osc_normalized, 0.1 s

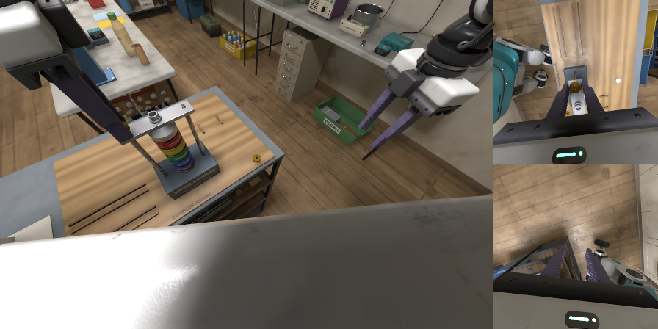R 378 -350 162, 0 0 -100, -100 -8 0, 50. L 363 200 264, 0 1 -100, 85 52 0, 35. Base. Head -6 60. Camera 136 -7 484, 49 -5 -87, -10 -99 0

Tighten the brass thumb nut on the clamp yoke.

[0.000, 0.000, 0.000, 0.000, 0.000, 0.000, 0.21, 0.000, 0.000, 0.000, -0.001, -0.006, 0.356, 0.46, 0.000, 0.000, 0.000, 0.000, 0.000]
